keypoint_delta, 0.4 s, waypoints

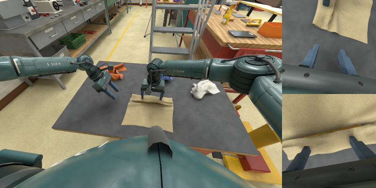R 62 477 389, -1 100 0, -99 -1 13, 95. L -143 436 385, 52 85 -11, -13 -5 -99, 47. Base. Head 7 49. Camera 1306, 0 75 66, 100 0 0

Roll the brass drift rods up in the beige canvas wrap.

R499502487500500500500500500 L500500500500500500500500500 B500500500
